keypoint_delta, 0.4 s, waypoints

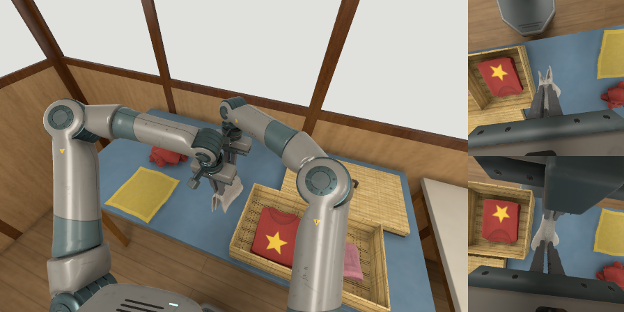R -15 621 502, -7 98 -16, -93 0 38, 9. L -47 621 428, 7 99 16, -93 0 38, 10. Base. Camera 1658, 1 72 69, 100 -1 0

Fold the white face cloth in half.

R501499499496501503504501499 L501500499504499498495499502 B499575500
